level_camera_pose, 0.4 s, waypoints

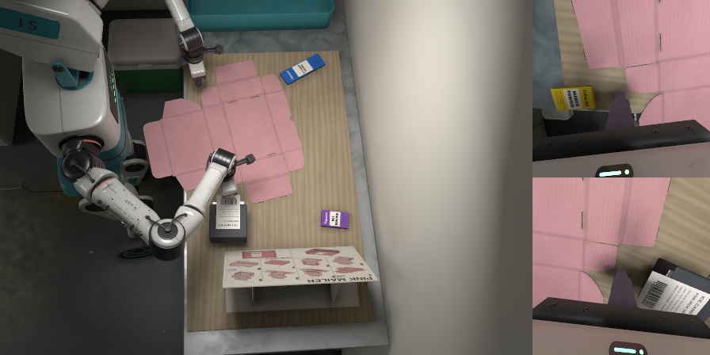R -72 1580 535, -1 100 0, 26 0 -97, 0. L -184 1580 945, 0 100 0, 26 0 -96, 0. Base. Camera 1616, 4 94 35, 100 -4 0
R482895384499600500526500403000 L454895486500600500526500404000 B500500500

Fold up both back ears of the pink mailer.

R490898386500600500526500403000 L462898489500600500526500404000
